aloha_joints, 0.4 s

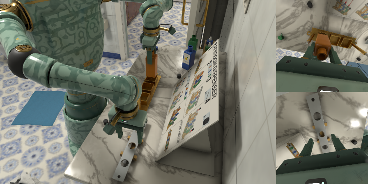R joints 94 22 -101 54 -113 94 -108, 623 -207 77, 1 -1 -100, -93 -36 0, 60. L joints 87 36 -79 109 125 -122 135, 450 140 145, 1 1 -100, 36 -93 -1, 46. Torso joints 330. Base. Camera 925 -487 638, -50 55 -66, 76 64 -4
[1.520, 0.624, -1.371, 1.899, 2.185, -2.122, 2.352, 0.41, 1.649, 0.377, -1.766, 0.935, -1.980, 1.640, -1.876, 0.55, 0.330, 0.000, 0.000, 0.000]

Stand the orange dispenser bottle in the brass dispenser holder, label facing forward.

[1.429, 0.619, -1.344, 1.900, 2.106, -2.119, 2.341, 0.32, 1.647, 0.376, -1.766, 0.931, -1.980, 1.639, -1.878, 0.55, 0.331, 0.000, 0.000, 0.000]
